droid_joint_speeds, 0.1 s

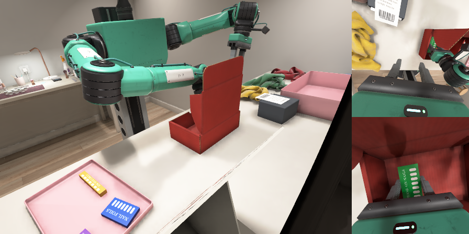R joints 83 12 -101 105 60 -82 97, 530 49 801, 34 0 -94, 1 -100 0, 53. L joints 112 61 -102 117 111 -79 54, 499 248 995, 0 -26 -97, 0 -97 26, 50. Torso joints 554. Base. Camera 940 -463 1184, -69 55 -46, 66 75 -9

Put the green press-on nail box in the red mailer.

[0.00, 0.00, 0.00, -0.01, 0.02, 0.00, -0.02, 0.39, 0.00, 0.00, 0.00, 0.00, 0.00, 0.00, 0.00, 0.55, 0.000, 0.000, 0.000, 0.00]
